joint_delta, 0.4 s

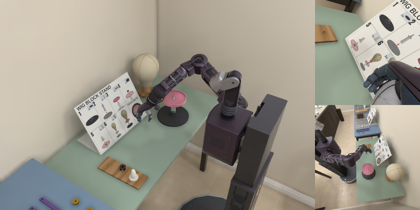R joints 108 31 -118 106 -105 45 -124, 510 -24 141, -12 0 -99, 87 48 -11, 39, tips 12 14 104, 17 66 105, 3 66 105, -11 66 102, -23 68 92. Torso joints 577. Base. Camera -241 983 1288, 42 -64 -64, -83 -55 0

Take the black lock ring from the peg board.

R445360529448438482533506t500497500i500503500m500503500r500503500l500503500 B500500500
